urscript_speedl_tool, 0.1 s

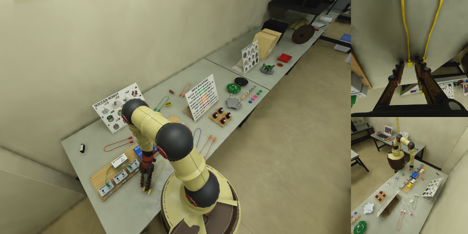R -213 1057 197, -14 78 -61, 89 -17 -42, 31. Base. Camera 1083, 0 80 61, 100 0 0

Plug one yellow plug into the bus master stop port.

speedl(in_tool([0.000, 0.000, 0.000, 0.00, 0.00, 0.00]), a=5)
rq_move(255)
set_base([0.000, 0.000, 0.00])
